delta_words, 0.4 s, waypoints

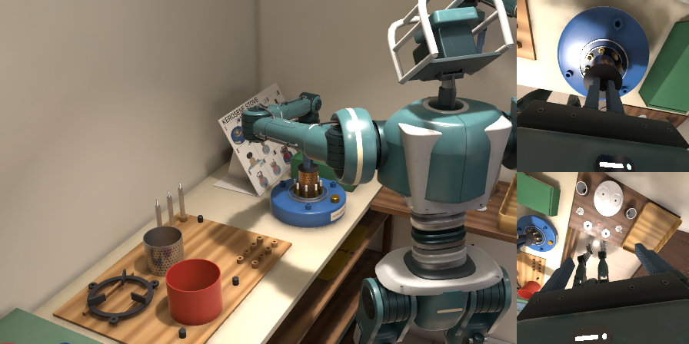R 593 584 1890, 0 100 0, 99 0 12, 110. L 133 930 1845, -1 100 0, 49 1 87, 13. Base. Camera 1101, -1 46 89, 100 3 0

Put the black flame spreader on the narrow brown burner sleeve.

R right 0 L down 1 open 17 B500500500
